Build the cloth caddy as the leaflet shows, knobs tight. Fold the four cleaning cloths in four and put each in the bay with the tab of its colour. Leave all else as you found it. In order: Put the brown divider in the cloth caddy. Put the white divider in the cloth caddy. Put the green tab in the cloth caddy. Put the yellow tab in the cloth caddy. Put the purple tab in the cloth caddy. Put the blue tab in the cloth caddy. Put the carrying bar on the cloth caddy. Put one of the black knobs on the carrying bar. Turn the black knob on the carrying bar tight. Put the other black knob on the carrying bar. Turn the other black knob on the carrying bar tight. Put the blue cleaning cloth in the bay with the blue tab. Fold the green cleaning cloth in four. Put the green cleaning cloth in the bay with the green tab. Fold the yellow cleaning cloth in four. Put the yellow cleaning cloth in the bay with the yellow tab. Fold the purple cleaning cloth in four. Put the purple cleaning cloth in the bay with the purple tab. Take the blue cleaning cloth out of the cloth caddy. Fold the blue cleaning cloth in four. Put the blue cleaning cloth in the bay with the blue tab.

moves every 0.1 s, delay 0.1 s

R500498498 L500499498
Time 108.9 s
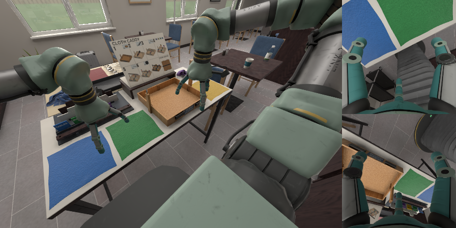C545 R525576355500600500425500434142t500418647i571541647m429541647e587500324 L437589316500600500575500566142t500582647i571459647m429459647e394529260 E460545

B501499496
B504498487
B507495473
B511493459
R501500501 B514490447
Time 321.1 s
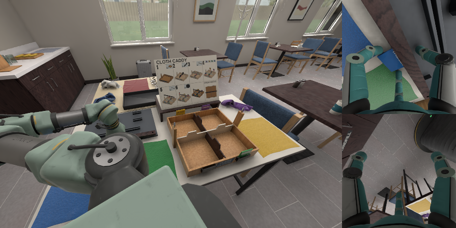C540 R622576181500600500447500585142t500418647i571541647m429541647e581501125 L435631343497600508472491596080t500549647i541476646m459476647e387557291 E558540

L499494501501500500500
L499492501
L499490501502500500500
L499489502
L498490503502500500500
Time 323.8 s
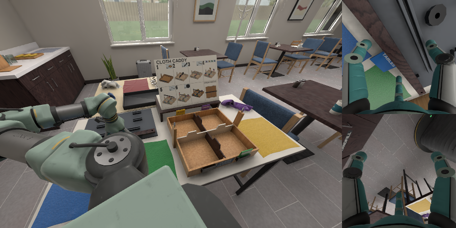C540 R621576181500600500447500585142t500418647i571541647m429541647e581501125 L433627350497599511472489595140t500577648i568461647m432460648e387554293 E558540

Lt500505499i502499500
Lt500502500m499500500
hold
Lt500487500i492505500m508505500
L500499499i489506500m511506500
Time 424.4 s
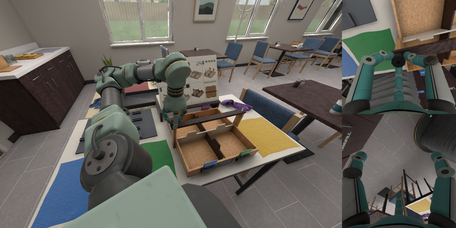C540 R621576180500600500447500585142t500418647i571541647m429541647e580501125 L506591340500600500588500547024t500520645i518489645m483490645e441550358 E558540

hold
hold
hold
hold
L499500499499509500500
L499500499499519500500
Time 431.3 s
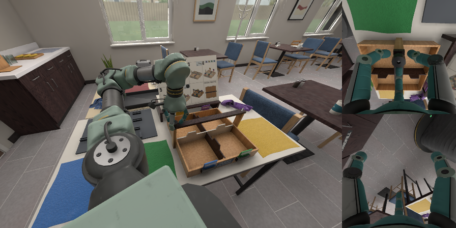C539 R618577184500600500447500585142t500418647i571541647m429541647e578502129 L502592344500600500415500552044t500530647i526485647m474485646e437553361 E558540

L499499499500438500500
Re500500501 L499499499500450500500e501497500
L499499499500467500500
hold
L499498499
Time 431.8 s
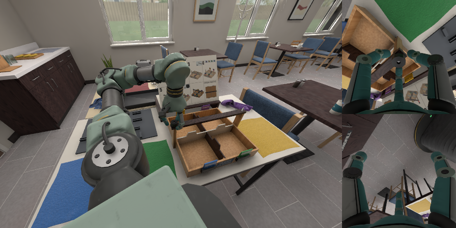C540 R621576180500600500447500585142t500418647i571541647m429541647e580501125 L505591340500600500400500493044t500530647i526485647m474485646e441552358 E558540

hold
hold
hold
Lt500496500i496502500m503502500
Lt500495500
Li496502500m503502500
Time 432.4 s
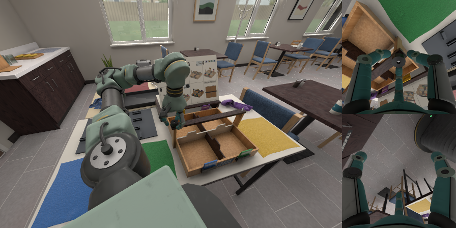C540 R621576180500600500447500585142t500418647i571541647m429541647e580501125 L505591340500600500400500491038t500527647i523486647m476486646e441551358 E558540

Li497502499
Lt500493497i490506496m509505497
Lt500495500i494504500m505503500
Li498501501m508505501
Lt500499500i497501499m502501499
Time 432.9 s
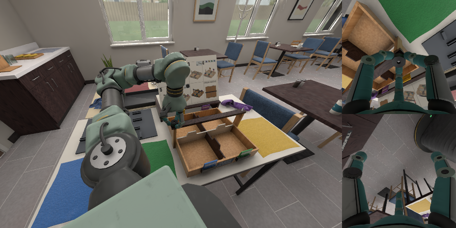C540 R621576180500600500447500585142t500418647i571541647m429541647e580501125 L506590340500600500400500491027t500521646i519489647m481489647e441551358 E558540

Lt500491495i486507492m513507493
Lt500483491i477513486m522512486
Lt500488494i482510490m517509490
Li484509491m516509491
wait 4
L498499500
hold
hold
Lt500488494i481510489m518510489
Lt500486493i478511487m521512487
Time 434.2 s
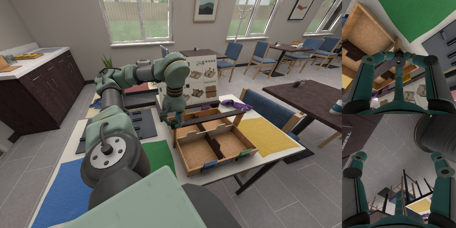C540 R621576180500600500447500585142t500418647i571541647m429541647e580501125 L505591340500600500400500491024t500519645i518490645m482489645e440551358 E558540

Lt500484491i476512485m523513485
Lt500484492
L498499500500501500500
L499499500500508500500
L499499500500518500500
L499499500500533500500
L499499500500546500500
L499499500500554500500
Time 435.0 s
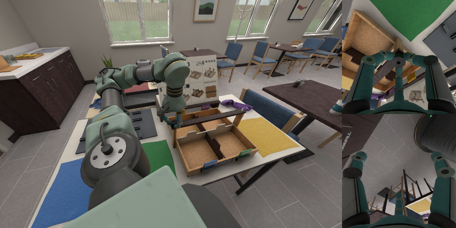C540 R621576180500600500447500585142t500418647i571541647m429541647e580501125 L505591340500600500401500511024t500519645i517490645m482490645e440551358 E558540

L499499500500558500500
L499499500500560500500t500490495i483508491m517509491
L499499500500561500500t500490496
L500499500500561500500
L500499500500561500500m517508491
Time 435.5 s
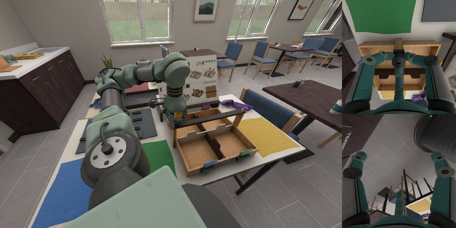C540 R621576180500600500447500585142t500418647i571541647m429541647e580501125 L505591340500600500435500576024t500519645i517490645m481490645e440551358 E558540

L500499500500561500500
L500499500500561499500
L500499499500561499500
L500499499500560499500
L500499499500560500500
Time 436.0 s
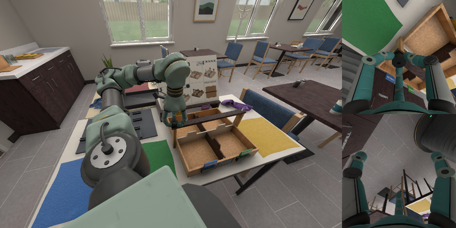C540 R621576180500600500447500585142t500418647i571541647m429541647e581501125 L506591341500600500516500599025t500520645i517490645m481490645e441551358 E558540

L500499499500561500500
L500499498500561500500
L500499498500560500500
L500499498500552500500
L499499498500542500500t500487494i481509490m520509489
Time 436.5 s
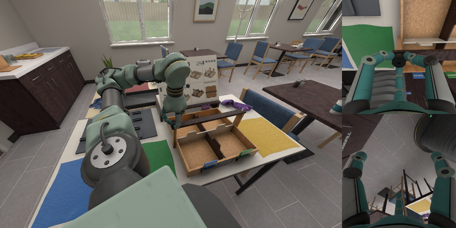C541 R617578185500600500448500585142t500418647i571541647m429541647e576503129 L502593345500600500580500560025t500520645i517490645m481490645e437554363 E558540

L499499498500527500500t500485493i479511488m522510487
L499499498500515500500t500483491i477512485m525511485
Li477512486
L499499498
Lt500484492
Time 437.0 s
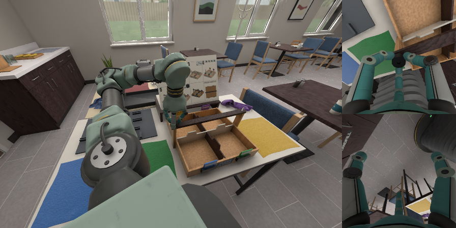C541 R617578185500600500448500585142t500418647i571541647m429541647e576503129 L502594345500600500592500539024t500519645i518490645m482489645e437554363 E558540

hold
L499499498500501500500
L499499498500508500500
L499499498500518500500
L499499498500533500500
L499499498500545500500
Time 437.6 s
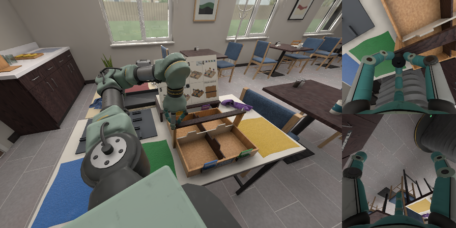C541 R617578185500600500448500585142t500418647i571541647m429541647e576503129 L502594345500600500594500533024t500519645i518491645m482489645e437554363 E558540

L498499497500554500500
L498499497500558500500i476511486m524512486
L498499497499560501500
L498499498499561501500e501497499
L498499498499561501500
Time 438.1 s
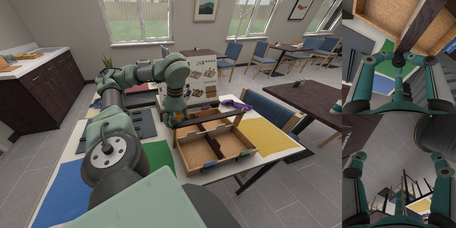C541 R617578185500600500448500585142t500418647i571541647m429541647e576503129 L502594345500600500593500462024t500519645i518490645m482489645e437554363 E558540

L497499498500561500500
L497499498500561500500
L497499498500561500500
L497499498500560500500
L497499499499560500500
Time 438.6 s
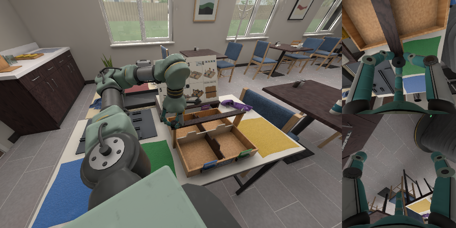C539 R618577184500600500447500585142t500418647i571541647m429541647e578502129 L502592343500600500539500408024t500519645i518490645m482489645e436552361 E558540

L497499499499560500500
L497499499500561500500i475510485
L497499499500561500500
L497499500500559500500
L497499500500552501500
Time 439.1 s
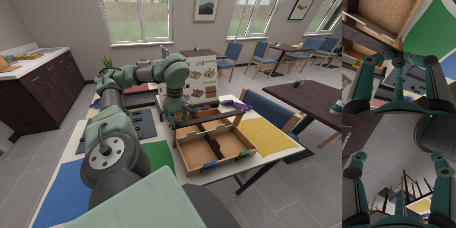C539 R618577184500600500447500585142t500418647i571541647m429541647e578502129 L501592343500600500462500407024t500519645i517490645m482489645e436552361 E558540

L497499500500542501500
L498499500500527500500
L498499500500515500500
hold
hold
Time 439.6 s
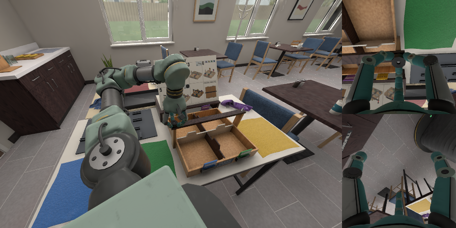C539 R618577184500600500447500585142t500418647i571541647m429541647e578502129 L501592343500600500426500433024t500519645i517489645m482489645e436552361 E558540

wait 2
Lt500489494i481508490m519510489
Lt500496498i493503497m507504497
L498498500t500501500i501500500m499500500
Lt500502500i501499500m498499500
Lt500503500i502499500m498499500
Lt500504500i503498500m497498500
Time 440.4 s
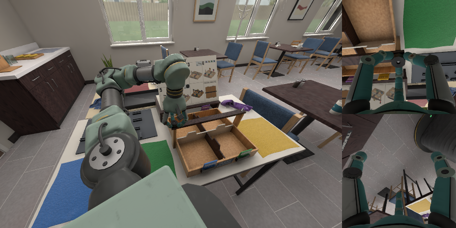C539 R618577184500600500447500585142t500418647i571541647m429541647e578502129 L501592343500600500425500434029t500521645i520488646m480488645e436552361 E558540

Lt500506501i505497500m496497500
Lt500506502i505497501m496498501
Lt500505501
Lm498499501
Li501500500
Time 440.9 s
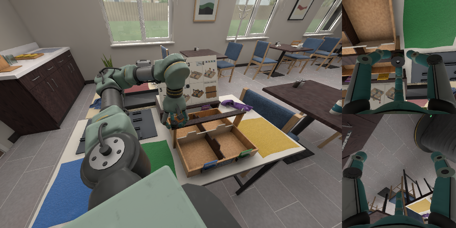C539 R618577184500600500447500585142t500418647i571541647m429541647e578502129 L501592343500600500425500434042t500529646i525485646m475486646e436552361 E558540

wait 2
L499499499500490500500m499500500
L500499499500477500500
L500499499500459500500
L500499499500445500500
L500499499500435500500
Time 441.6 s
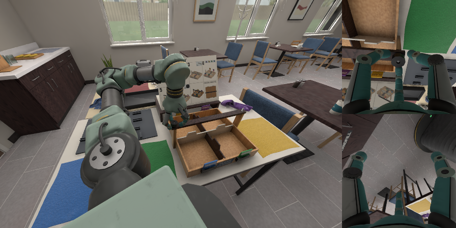C539 R618577184500600500447500585142t500418647i571541647m429541647e578502129 L502592343500600500444500417043t500529646i526485646m474485647e436552361 E558540

L500499499500430500500
L500499499500428500500
L500499499500428500500
L500499500501427500500
L500499500501427500500
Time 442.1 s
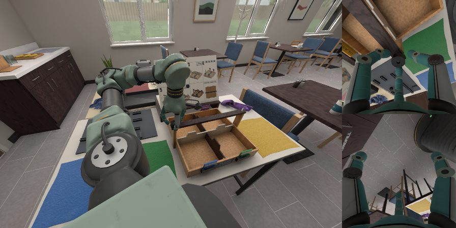C539 R618577184500600500447500585142t500418647i571541647m429541647e578502129 L502592343500600500529500404044t500529646i526485646m474485647e437552361 E558540

L500499500501427500500
L499499500500427500500
L499499500500427500500
L499499500500427500500
L499499500500427500500
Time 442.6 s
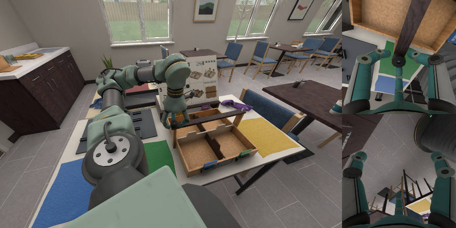C539 R618577184500600500447500585142t500418647i571541647m429541647e578502129 L502592343500600500595500468044t500529646i526485646m474485647e437553361 E558540

L499498499501427500500
L499498499501427500500
L499498499501428500500
L499499500500428500500
L498499500500428500500
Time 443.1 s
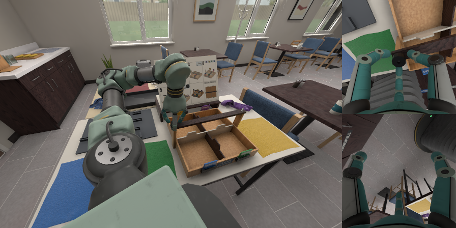C539 R618577184500600500447500585142t500418647i571541647m429541647e578502129 L502592344500600500576500565044t500529646i526485646m474485647e437553361 E558540

L498499500500427500500e499499499
L498499499500427500500
L499499499500427500500
L499499499500427500500
L499499499500427500500
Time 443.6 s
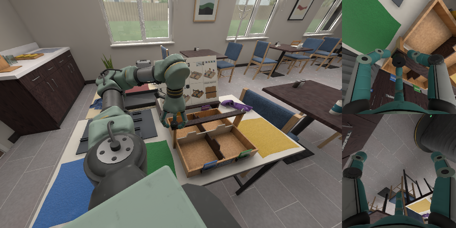C539 R618577184500600500447500585142t500418647i571541647m429541647e578502129 L502592344500600500502500600044t500529646i526485646m474485647e437553361 E558540

L498499499500427500500
L498499499500427500500
L498499499500427500500
L499499499500427500500
L499499498500429500500
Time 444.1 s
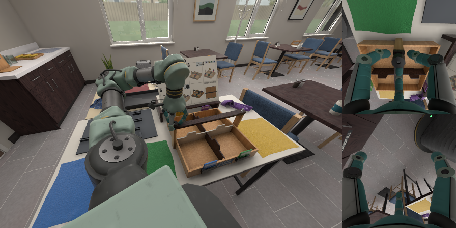C539 R618577184500600500447500585142t500418647i571541647m429541647e578502129 L501593344500600500415500552044t500529646i526485646m474485647e436554361 E558540

L500499498500438500500
L499499498500450500500
L499499499500467500500
hold
L499499500500492500500
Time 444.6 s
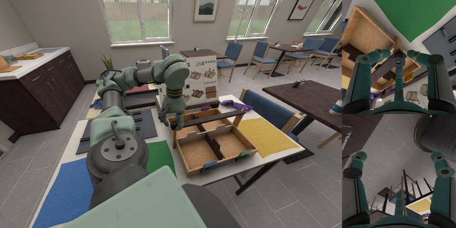C539 R618577184500600500447500585142t500418647i571541647m429541647e578502129 L501593343500600500400500494044t500529646i526485646m474485647e437554361 E558540

hold
hold
hold
Lt500497500i497502500m504502500
Lt500496500i496502500
Lm504502500
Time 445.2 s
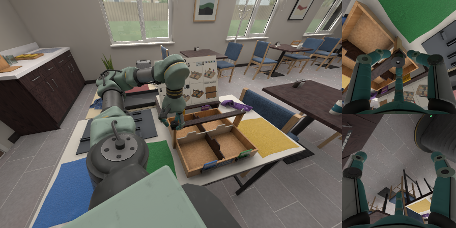C539 R618577184500600500447500585142t500418647i571541647m429541647e578502129 L501593343500600500400500490039t500527646i524486646m476486647e436554361 E558540

Li496502499m504502499
Lt500490496i486508494m514508494
Lt500497499i496503498m505503498
Lt500492497i489506495m511507495
Lt500487494i479511488m521512488
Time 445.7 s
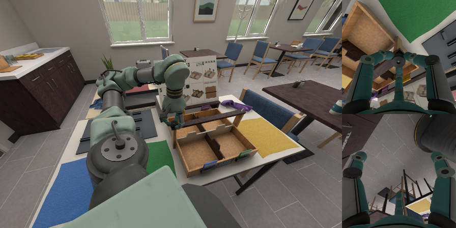C539 R618577184500600500447500585142t500418647i571541647m429541647e578502129 L501593343500600500400500490026t500520644i520490645m481490645e436554361 E558540

Lt500477488i468517478m532517477
hold
Lt500480489m531517478
L499498499i470515479
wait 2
L499498499500507500500
L499498499500515500500
L499498499500527500500
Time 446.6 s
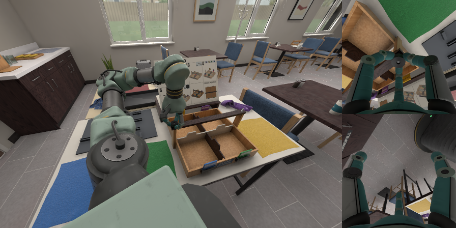C539 R618577184500600500447500585142t500418647i571541647m429541647e578502128 L501593343500600500400500491024t500518644i518491645m482490645e436554361 E558540

L499498500500536500500
L499498500500543500500
L499498500500546500500
L499498500500547500500
L499498500500548500500
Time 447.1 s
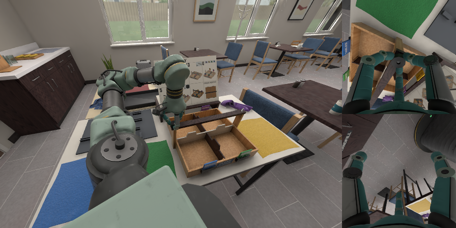C539 R618577184500600500447500585142t500418647i571541647m429541647e578502129 L501593343500600500406500534024t500518644i518490645m481490645e437554361 E558540

L499498500500548500500
L499498499500548500500
L499498499500548500500
L499498499500548500500
L499498499500548500500i471515480m533515477
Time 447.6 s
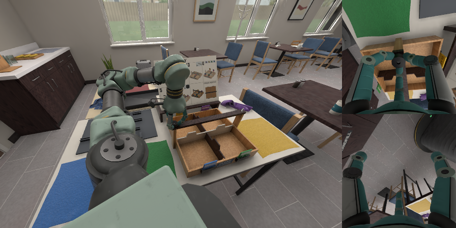C539 R618577184500600500447500585142t500418647i571541647m429541647e578502129 L501593344500600500448500586024t500518644i517490644m481491645e437554361 E558540

L500498499500547500500
L500498499500542500500
L500498499500534500500
L499498499500522500500
hold
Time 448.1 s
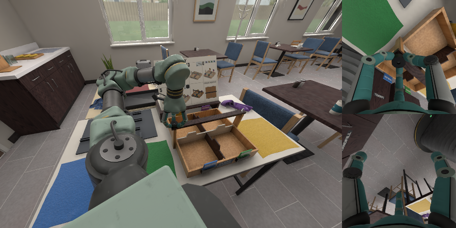C541 R621573183500600500447500585142t500418647i571541647m429541647e581497127 L504588342500600500500500600024t500518644i517490645m481490645e439549359 E558540

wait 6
L499498498
hold
hold
Lm534514477
hold
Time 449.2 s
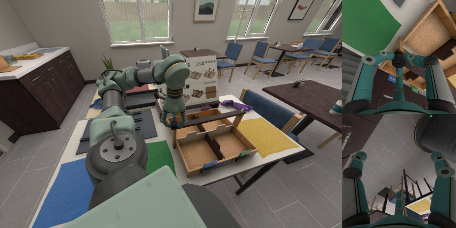C541 R621573183500600500447500585142t500418647i571541647m429541647e581497127 L504588342500600500507500600024t500518644i517490644m481490645e439549359 E558540

hold
L499498498500508500500
L499498498500516500500
L499498498500529500500
L499498498500538500500
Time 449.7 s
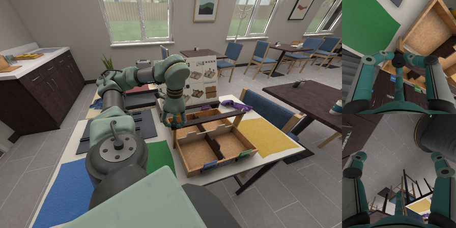C541 R621573183500600500447500585142t500418647i571541647m429541647e581497127 L504588342500600500519500598024t500518644i518490645m481490645e439549359 E558540

L499498498500545500500
L499498498500549500500
L499498498500551500500
L499498497500550500500
L499498497500544500500
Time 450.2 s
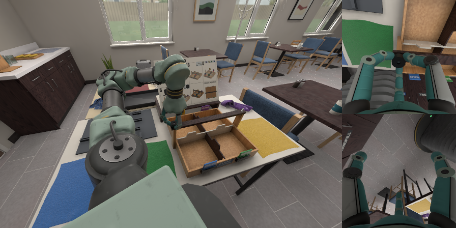C541 R621573183500600500447500585142t500418647i571541647m429541647e581497127 L504588342500600500571499570024t500518644i518490645m482490645e439549359 E558540

L499498497500535500500
L499498498500523501500
L499498498500513501500
hold
hold
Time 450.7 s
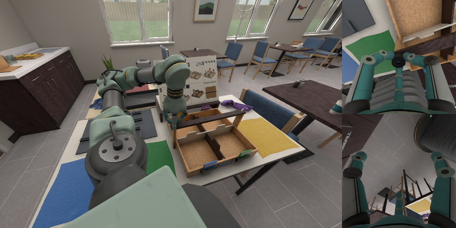C541 R621573183500600500447500585142t500418647i571541647m429541647e581497127 L504588342500600500590500544024t500518644i518490645m482490645e439549359 E558540

L498498498
hold
L498498498500501500500
L498498498500506500500
L498498498500513500500
L498498498500524500500
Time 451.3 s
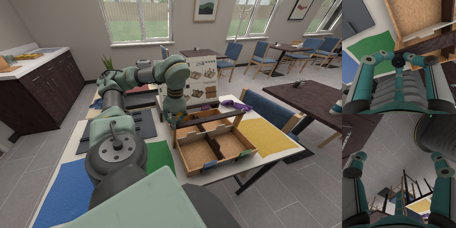C541 R621573183500600500447500585142t500418647i571541647m429541647e581497127 L504588342500600500591500542024t500518644i518490645m482490645e439549359 E558540

L498498497499532500500
L498498497499538500500
L498498497500541500500
L498498497500542500500
L498498497500541500500i470513480m534514476
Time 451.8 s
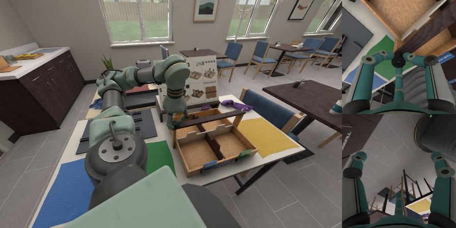C541 R621573183500600500447500585142t500418647i571541647m429541647e581497127 L504588341500600500600500501024t500518644i518490645m482490645e439549359 E558540

L498498498500536501500
L498498498500530501500
L498498498500520500500
L498498498500511500500
hold
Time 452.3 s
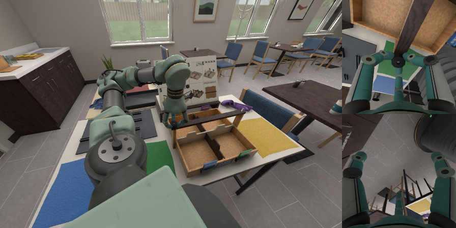C541 R621573183500600500447500584142t500418647i571541647m429541647e581497127 L504588341500600500592500460024t500518644i518490645m482489645e439549359 E558540

hold
hold
hold
L498498498500507500500
L498498498500514500500
L498498498500525500500
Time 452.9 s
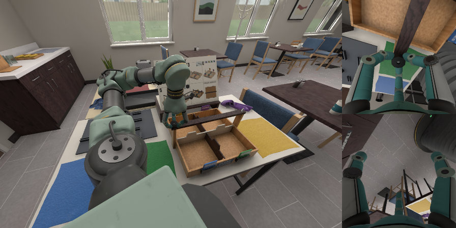C541 R621573183500600500447500585142t500418647i571541647m429541647e581497127 L504588341500600500589500455024t500518644i518490645m482489645e439549359 E558540

L498498498500534500500
L498498498500540500500
L498498498500542500500
L498498498500538500500
L498498498500532500500
